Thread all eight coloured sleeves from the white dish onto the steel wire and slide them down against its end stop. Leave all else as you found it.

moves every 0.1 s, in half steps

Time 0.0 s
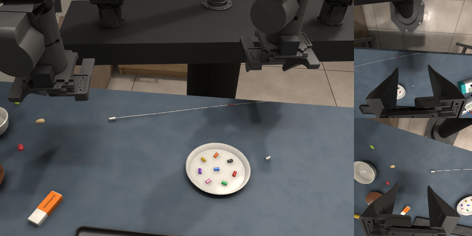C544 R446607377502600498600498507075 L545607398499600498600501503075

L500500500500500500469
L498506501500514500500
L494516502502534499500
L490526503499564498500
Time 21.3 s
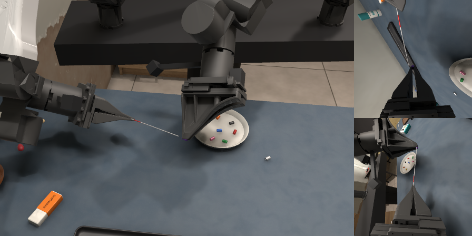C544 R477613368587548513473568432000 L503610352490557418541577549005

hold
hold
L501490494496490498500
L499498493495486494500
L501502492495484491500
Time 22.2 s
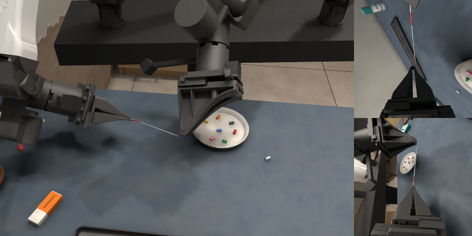C544 R477613368587548513473568432000 L502607351495554416539579548005

L507526499
L505512496502494496500
L502500496500496500500
L501496494500496503500
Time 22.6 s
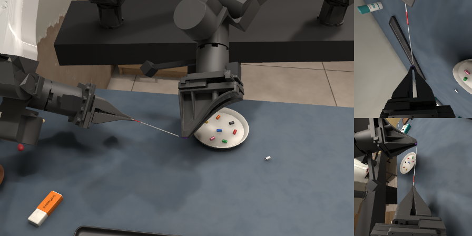C544 R477613368587548513473568432000 L502608351496554416539578548005

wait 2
R499502506497498500500 L496504501502504496500
R499502506497496500500 L492506506502510493500
L491508507504512492500
R499502506500498500500
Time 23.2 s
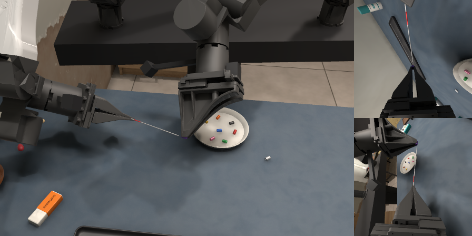C544 R477613368587548513473568431000 L502608351496554416540578548005

hold
hold
hold
hold
L496504501502504496500
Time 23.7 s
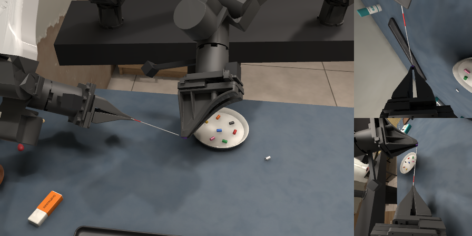C544 R477613368587548513473567431000 L502608351495554416543577548005

L498504501
L500502500502502496500
hold
L497502500500502497500
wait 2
R499502506500498500500
R499502506497496500500
R499502506500498500500
R498504504
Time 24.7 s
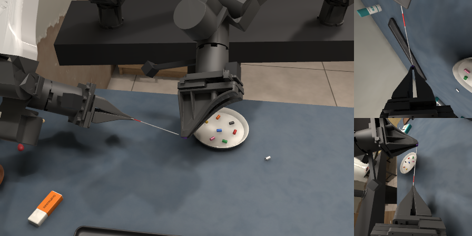C544 R477613368587548513473567431000 L502608351495554416543577548005

R498504504503500500500
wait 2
L494504502503504498500
L489506506504506499500
L486506508506508501500
L482508509507512502500
L479508512508512504500
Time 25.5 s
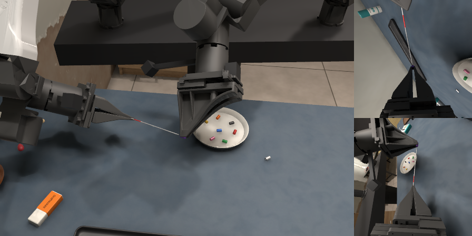C544 R477613368587548513473567431000 L501608352494555417543577548005

L479508512508514504500
L482508512
hold
hold
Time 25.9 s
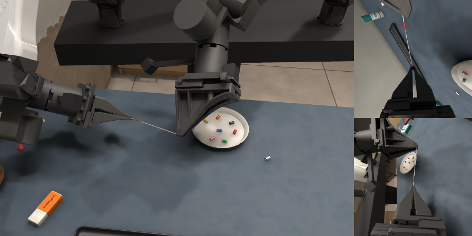C544 R477613368587548513473567431000 L500609353490556418543577548005

hold
L486506508507506505500
L480504511507506509500
L474506513511508514500
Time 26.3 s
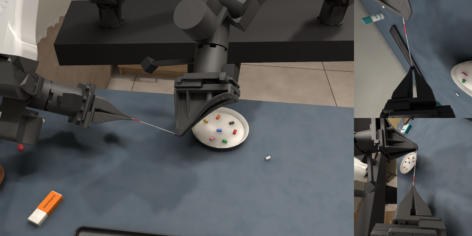C544 R477613368587548513473567431000 L499609353488557419543577548005

L471504515514508517500
L470504517514508517500
L473504517512508516500
L477504513
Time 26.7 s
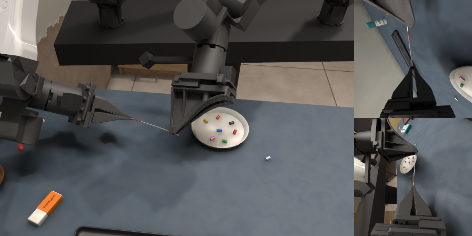C544 R477613368587548513473567431000 L497609355483559421539577550005

L482504509507504509521
hold
hold
hold
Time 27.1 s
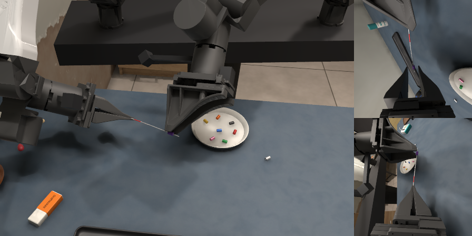C544 R477613368587548513473567431000 L496609355481560422538578550026

hold
L491504505505502503500
hold
hold
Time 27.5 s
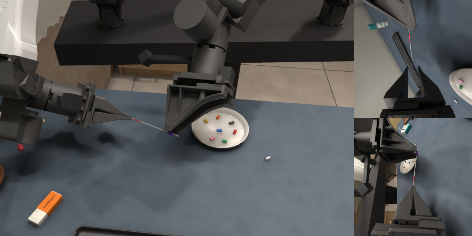C544 R477613368587548513473567431000 L496609355481560422538578550026

hold
hold
hold
L516478510502502503500
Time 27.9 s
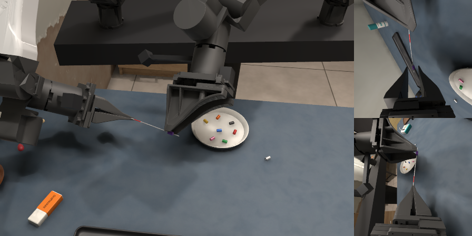C544 R477613368587548513473567431000 L496609355481560422538578550026

L537462517503504500500
L545492531519512479500
L545526543536524458500
L540544553553532442500
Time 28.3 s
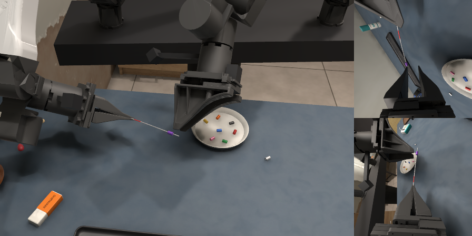C544 R477613368587548513473567431000 L501610358484567427546570554026

L541556570566536432486
L553574596579538426500
L584602627590538418500
L607614647593534418500
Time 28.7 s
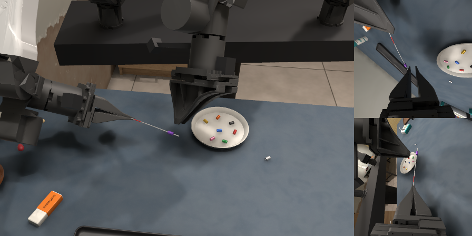C544 R477613368587548513473567431000 L501611362493584446568544558012

L616608651588530424500
L609598636577524439500
L591586614562516453500
L566564583543512468500
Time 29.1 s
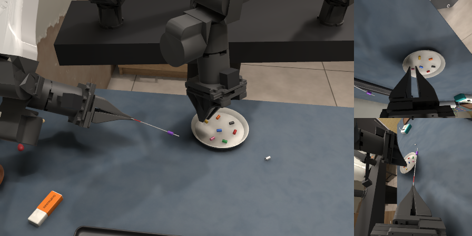C544 R477613368587548513473567431000 L514623378514595473581504559012

hold
hold
L518526526
hold
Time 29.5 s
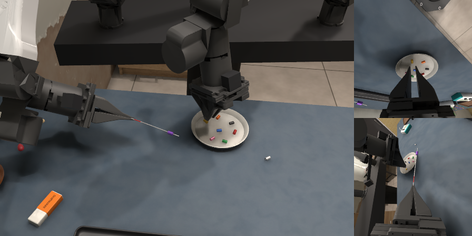C544 R477613368587548513473567431000 L516625380517596477582499558012

hold
hold
hold
hold
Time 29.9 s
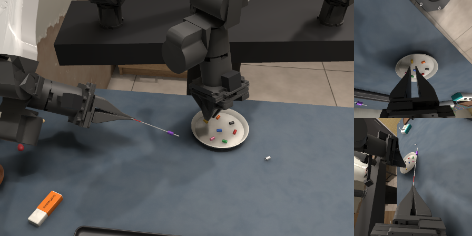C544 R477613368587548513473567431000 L516625380518596477582499558012

hold
hold
hold
hold
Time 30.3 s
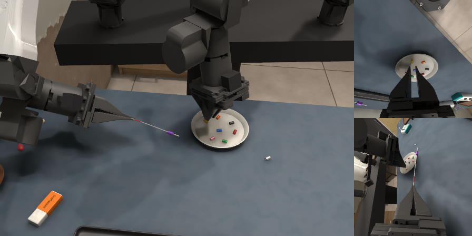C544 R477613368587548513473567431000 L516625380518596477582499558012

hold
hold
hold
hold
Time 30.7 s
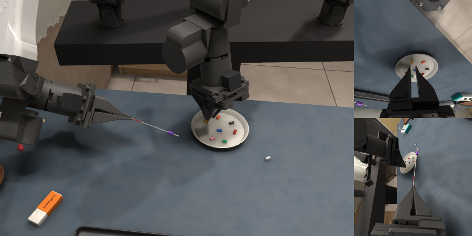C544 R477613368587548513473567431000 L516625380518596477582499558012

hold
L511534520512502496500
L505542516512504498500
L501550514510504500500
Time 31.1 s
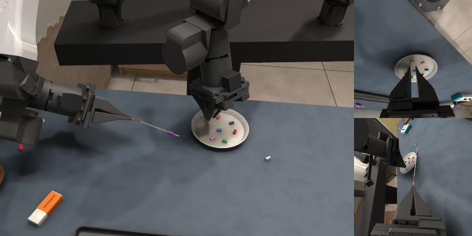C544 R477613368587548513473567431000 L516625381518596478582498557012

L496552511510504502500
L492550506
L493548503
hold
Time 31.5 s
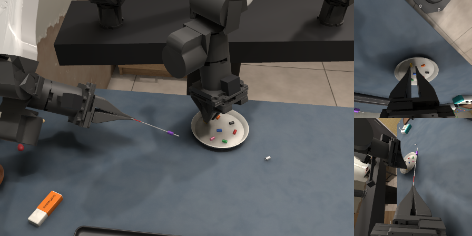C544 R477613368587548513473567431000 L515627381517596478582499557012

L498542507
hold
hold
hold
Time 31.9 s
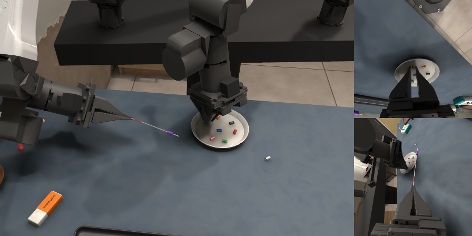C544 R477613368587548513473567431000 L515628381516596479582499557012

L501534507
hold
hold
L501532507506504501488
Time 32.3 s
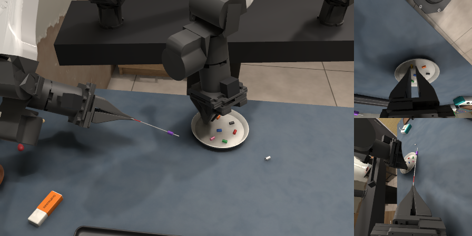C544 R477613368587548513473567431000 L515628381516596478582499557012

L502518503503504500500
L502504499500504500500
L502500499
L502500499
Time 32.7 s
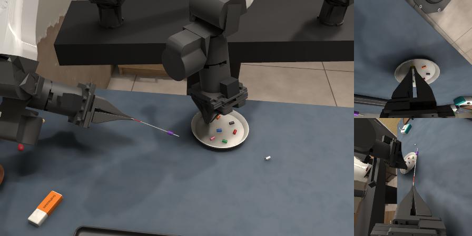C544 R477613368587548513473567431000 L515628381516596478582499557005

hold
hold
hold
hold
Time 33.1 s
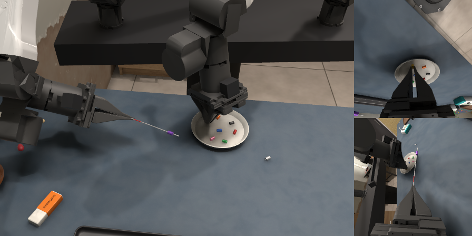C544 R477613368587548513473567431000 L515628381516596478582499557005

hold
hold
hold
hold
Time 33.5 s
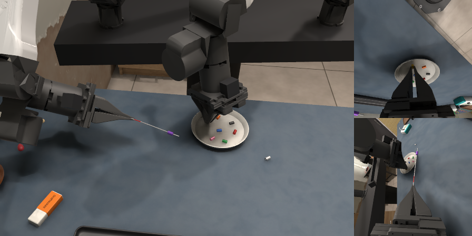C544 R477613368587548513473567431000 L515628381516596478582499557005

hold
hold
hold
hold
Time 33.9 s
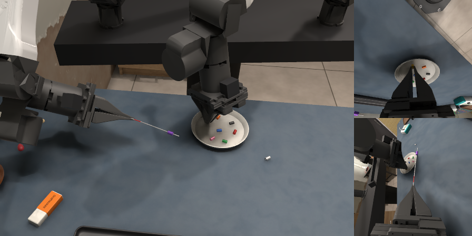C544 R477613368587548513473567431000 L515628381516596478582499557005

hold
L500478500
L500452497498502501500
L497422477488496507500
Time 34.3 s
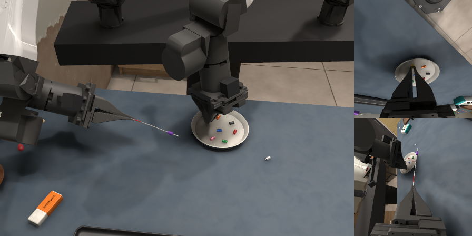C544 R477613368587548513473567431000 L515627381517596478582499557005

L491398451474488513500
L481408413456478525500
L471424374436468536500
L465434344419460547500
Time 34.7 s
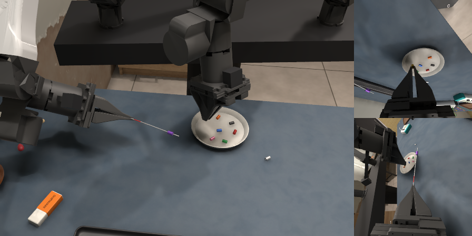C544 R477613368587548513473567431000 L514620374511594467578512561005

L465446331410456554500
L465444338410454557500
L463428355411456558500
L456400381415462560500
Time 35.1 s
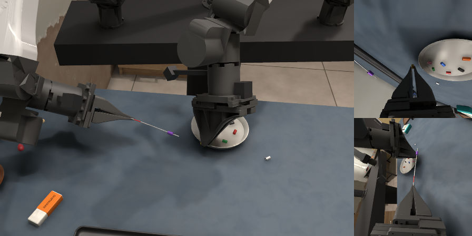C544 R477613368587548513473567431000 L512623359504581442563543565005

L448376406421466561500
L446364433428472557500
L447364453439476552500
L450380476451482542500
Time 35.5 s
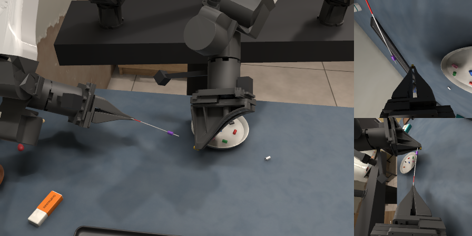C544 R477613368587548513473567431000 L507614351497564423545570556005

L456400489462488533500
L469422494
L487440493
L497460490489492512500
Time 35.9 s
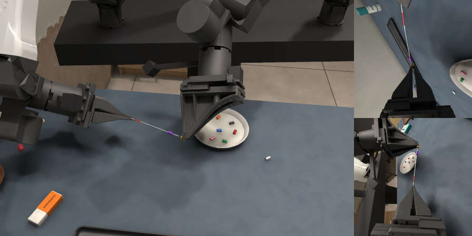C544 R477613368587548513473567431000 L503609352494556418538578550005

L502476490493494508500
L502480490
L502480493497496505500
hold
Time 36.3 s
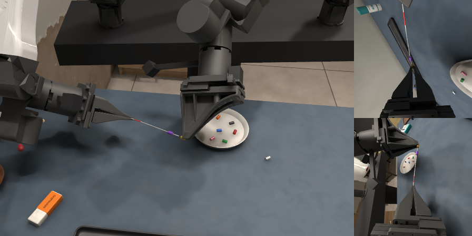C544 R477613368587548513473567431000 L503609351494556418537578550005

hold
hold
hold
hold
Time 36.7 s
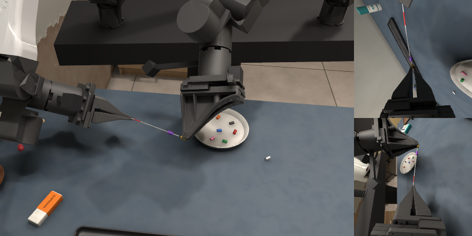C544 R477613368587548513473567431000 L503609351494556418537578551005

hold
hold
hold
hold
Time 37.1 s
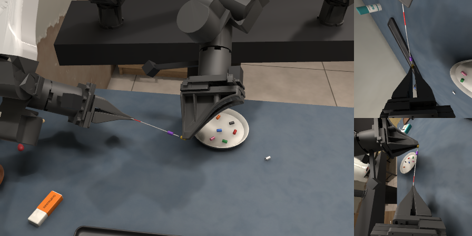C544 R477613368587548513473567431000 L503609351494556418537578551005

hold
hold
hold
hold
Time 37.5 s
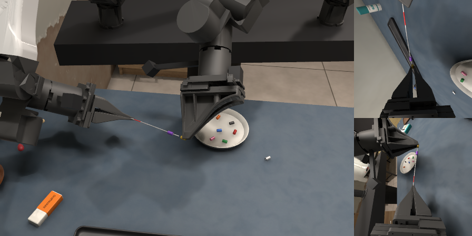C544 R477613368587548513473567431000 L503609351494556418537578551005

R500504503506502501500 L499478493496494508500
R498504501508502501500 L499478493496492511500
R498504501507502502500
R500504503504500502500 L499478493
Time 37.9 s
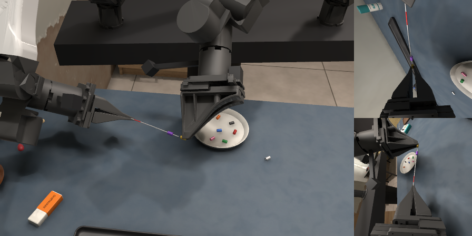C544 R477613368587548513473568431000 L503609351494556418535578551005

hold
R500504503503500500500
hold
hold
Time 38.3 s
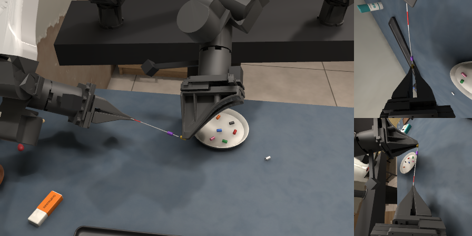C544 R477613368587548513473568431000 L503609351494556418534579551005

hold
hold
hold
hold
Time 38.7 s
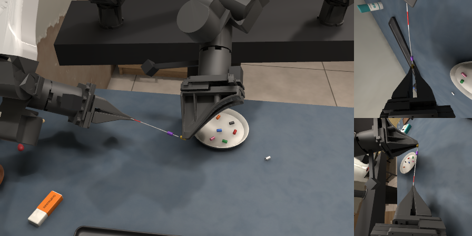C544 R477613368587548513473568431000 L503609351494556418534579551005

hold
hold
hold
hold
